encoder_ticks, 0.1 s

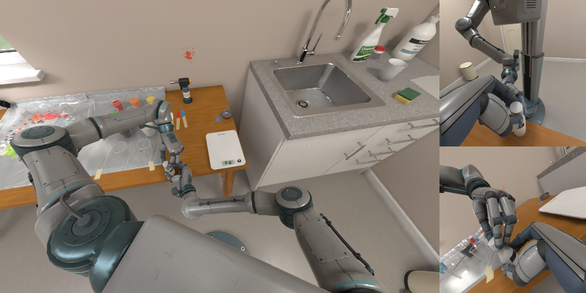R joints 57 -12 59 82 -49 70 -10, 330 349 809, 7 95 -29, 100 -7 0, 28, tips 15 23 122, 22 65 123, 7 66 122, -8 29 64, -17 31 57. L joints 77 77 82 94 81 121 54, 329 350 857, -48 16 -86, 31 95 0, 22, tips 15 -27 122, 24 -65 123, 6 -63 123, -8 -29 71, -16 -30 62. Torso joints 811. Camera 115 26 1455, 52 21 -83, 37 -93 0
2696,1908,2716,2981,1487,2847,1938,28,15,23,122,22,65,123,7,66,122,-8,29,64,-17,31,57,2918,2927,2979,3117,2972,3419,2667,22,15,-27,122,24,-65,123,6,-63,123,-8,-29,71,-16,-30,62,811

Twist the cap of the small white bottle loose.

2693,1908,2713,2977,1488,2846,1939,13,17,66,101,20,41,115,5,46,113,-8,29,63,-17,31,58,2919,2930,2978,3117,2971,3421,2664,19,15,-28,122,24,-65,123,6,-63,123,-8,-30,73,-16,-30,64,811
